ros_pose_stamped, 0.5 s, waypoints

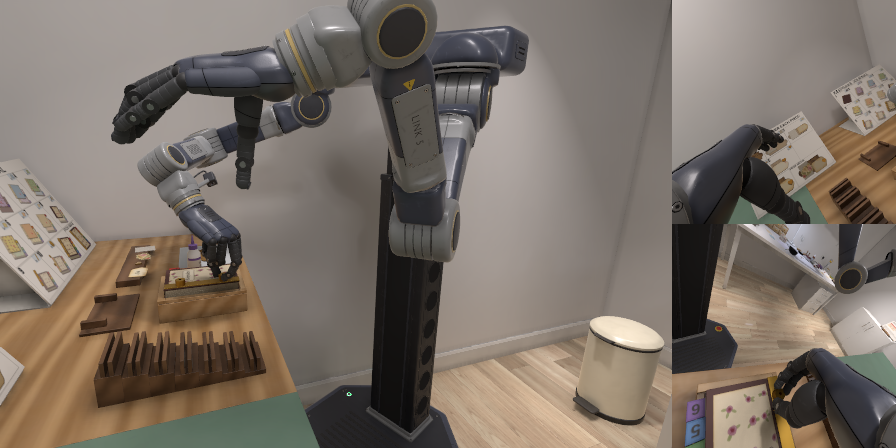R 431 -85 82, 0 -1 -100, -40 92 -1, 9, tips 15 34 124, 24 58 125, 6 58 125, -10 41 58, -21 40 52. L 599 178 338, 20 -45 -87, -73 52 -44, 96, tips 15 12 123, 21 -106 124, 4 -106 125, -13 -107 122, -28 -104 102. Base. Camera 782 568 371, -69 -67 -25, -70 71 2
right_pose: {position: {x: 0.4308, y: -0.0850, z: 0.0818}, orientation: {x: -0.203, y: 0.979, z: -0.004, w: 0.000}}
right_gripper: {position: 0.0091}
right_thumb: {thumb_x: 0.0148, thumb_y: 0.0339, thumb_z: 0.1239}
right_index: {index_x: 0.0236, index_y: 0.0583, index_z: 0.1255}
right_middle: {middle_x: 0.0064, middle_y: 0.0577, middle_z: 0.1254}
right_ring: {ring_x: -0.0096, ring_y: 0.0412, ring_z: 0.0579}
right_little: {little_x: -0.0210, little_y: 0.0398, little_z: 0.0525}
left_pose: {position: {x: 0.5990, y: 0.1776, z: 0.3377}, orientation: {x: 0.419, y: -0.871, z: 0.257, w: 0.007}}
left_gripper: {position: 0.0960}
left_thumb: {thumb_x: 0.0150, thumb_y: 0.0120, thumb_z: 0.1231}
left_index: {index_x: 0.0211, index_y: -0.1056, index_z: 0.1242}
left_middle: {middle_x: 0.0040, middle_y: -0.1062, middle_z: 0.1253}
left_ring: {ring_x: -0.0126, ring_y: -0.1069, ring_z: 0.1215}
left_little: {little_x: -0.0281, little_y: -0.1044, little_z: 0.1022}
base: {forward: 0.0000, left: 0.0000, turn_left: 0.000}

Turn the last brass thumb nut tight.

right_pose: {position: {x: 0.4304, y: -0.0855, z: 0.0821}, orientation: {x: 0.286, y: 0.958, z: -0.001, w: 0.002}}
right_gripper: {position: 0.0000}
right_thumb: {thumb_x: 0.0168, thumb_y: 0.0496, thumb_z: 0.1188}
right_index: {index_x: 0.0218, index_y: 0.0496, index_z: 0.1225}
right_middle: {middle_x: 0.0057, middle_y: 0.0499, middle_z: 0.1216}
right_ring: {ring_x: -0.0103, ring_y: 0.0428, ring_z: 0.0557}
right_little: {little_x: -0.0214, little_y: 0.0416, little_z: 0.0507}
left_pose: {position: {x: 0.5991, y: 0.1784, z: 0.3376}, orientation: {x: 0.420, y: -0.871, z: 0.253, w: 0.007}}
base: {forward: 0.0001, left: -0.0001, turn_left: 0.000}
